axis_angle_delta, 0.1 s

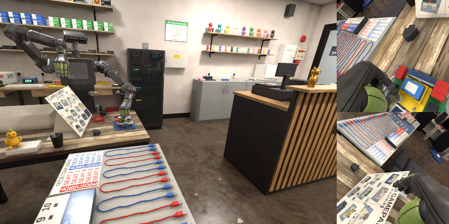R 424 -46 1107, 0 0 -100, 100 0 0, 96, tips 15 -12 123, 21 106 124, 4 106 125, -13 107 122, -28 104 102. L 602 308 807, -1 1 -100, -82 58 1, 0, tips 10 -51 117, 17 -57 124, 6 -44 68, -9 -40 62, -21 -40 54. Base. Camera 1747 141 1244, -86 40 -32, 41 91 4

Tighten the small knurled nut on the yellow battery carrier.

right position: 0.0 0.2 0.0; rotation: -0.83 0.56 0.03 0.1
left position: -0.2 0.4 -0.2; rotation: -0.07 0.06 1.00 2.6; gripper: 1.2; thumb: 0.5 2.3 0.7; index: -0.2 -0.8 0.2; middle: 0.0 0.0 0.2; ring: 0.0 0.0 0.4; little: 0.1 0.1 0.3
base: 0.0 0.0 0.1
